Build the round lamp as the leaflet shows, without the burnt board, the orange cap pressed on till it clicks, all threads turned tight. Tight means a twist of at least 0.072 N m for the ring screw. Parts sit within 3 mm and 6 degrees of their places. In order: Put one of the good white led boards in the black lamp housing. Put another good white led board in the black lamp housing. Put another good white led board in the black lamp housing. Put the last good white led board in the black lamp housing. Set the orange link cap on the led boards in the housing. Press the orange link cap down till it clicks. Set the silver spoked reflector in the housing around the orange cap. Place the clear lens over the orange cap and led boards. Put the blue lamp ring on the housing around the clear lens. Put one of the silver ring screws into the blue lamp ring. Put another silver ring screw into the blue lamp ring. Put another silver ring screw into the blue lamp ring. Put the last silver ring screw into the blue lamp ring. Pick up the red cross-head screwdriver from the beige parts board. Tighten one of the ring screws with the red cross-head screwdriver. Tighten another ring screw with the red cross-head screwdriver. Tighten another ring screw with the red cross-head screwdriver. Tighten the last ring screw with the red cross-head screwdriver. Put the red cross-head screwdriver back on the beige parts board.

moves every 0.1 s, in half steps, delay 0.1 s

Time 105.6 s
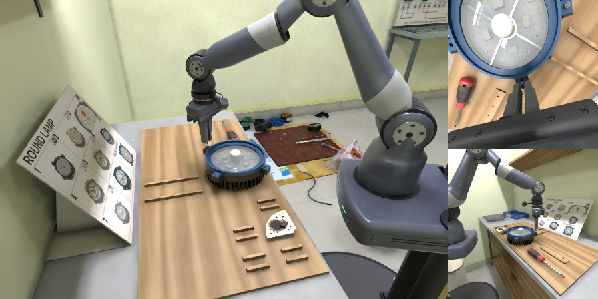C532 R483614444500600500448500415008e554511425

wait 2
R502500503495500503500
R500504504493500507500
R500510504494500506500
R501516502
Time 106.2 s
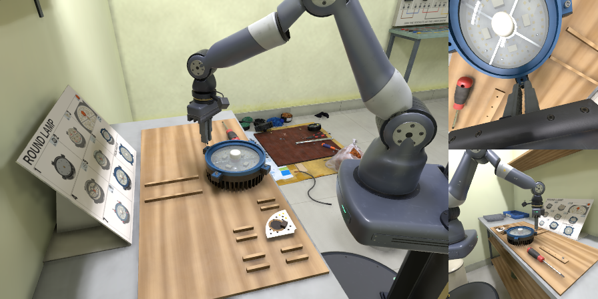C532 R483615445497600497448496415008e554511426

R503516501
R503510501
R503508501
R502508499
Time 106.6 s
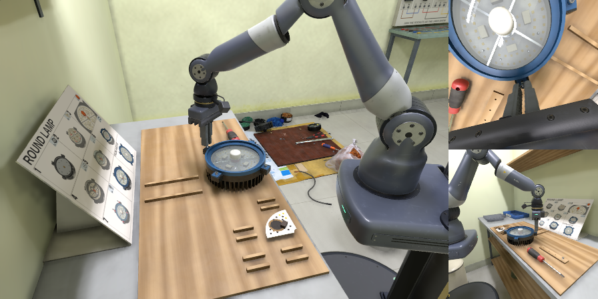C532 R483618445497600496448495415008e553512426

R502508499
R502506499
R503506501
R501506502
